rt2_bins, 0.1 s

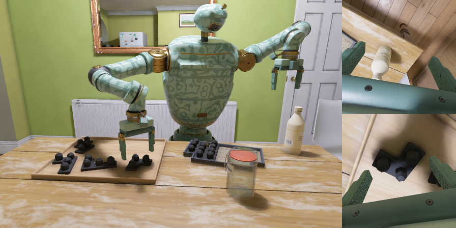R 533 -369 716, 1 0 -100, 44 -90 0, 100. L 403 304 916, 0 0 -100, 0 100 0, 110. Base. Camera 1243 -393 1040, -95 19 -25, 20 98 0

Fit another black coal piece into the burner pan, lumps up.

0 128 129 126 127 129 129 24 128 128 128 128 128 128 0 128 128 128
